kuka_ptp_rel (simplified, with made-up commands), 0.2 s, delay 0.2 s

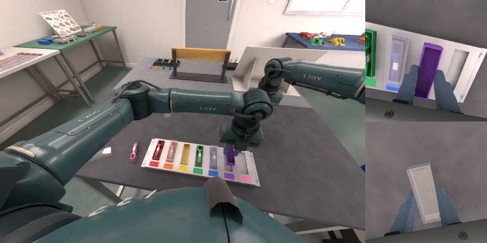R joints 97 25 -110 63 -76 78 32, 587 -191 78, -1 0 -100, 6 -100 0, 30. L joints 79 -1 -86 88 -102 95 91, 385 -93 64, 0 1 -100, 5 -100 -1, 25. Torso joints 390. Base. Head 13 46. Camera 108 18 469, 68 16 -72, 22 -97 0

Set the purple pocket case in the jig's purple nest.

R: GRIP(20.7)
L: GRIP(19.4)
